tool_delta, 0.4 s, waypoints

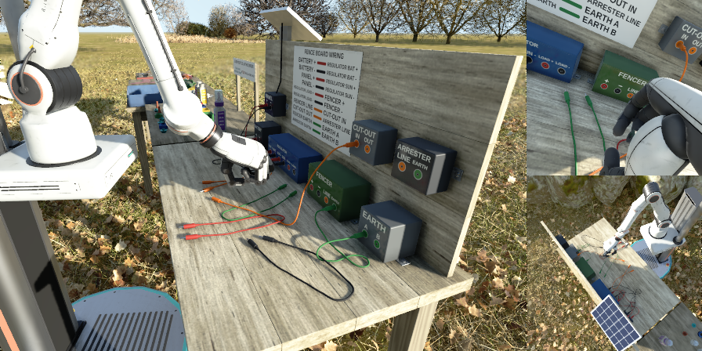R -37 406 825, 8 97 21, 99 -11 13, 9, tips 24 45 155, 25 89 157, 9 61 104, -14 58 93, -30 55 84. Base. Camera 495, 0 42 91, 100 0 0

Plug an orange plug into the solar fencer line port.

R521449527519519457499t500500500i500500500m500500501r500500500l500500500 B500500500
